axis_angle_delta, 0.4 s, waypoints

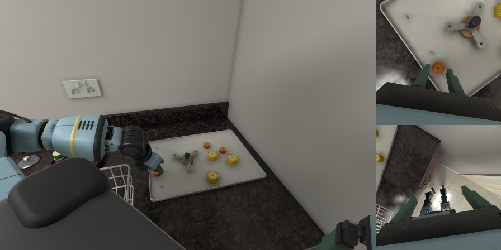R 261 -111 276, 18 0 -98, 0 -100 0, 110. L 374 412 41, 36 1 -93, 4 -100 0, 41. Base. Head 35 34. Camera 77 50 554, 68 47 -56, 57 -82 0

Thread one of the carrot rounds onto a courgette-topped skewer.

right position: 0.0 0.0 0.0
left position: 0.0 0.0 -1.9; rotation: -0.02 -0.88 0.48 0.1
base: 0.0 0.0 0.0
head: -0.1 0.0
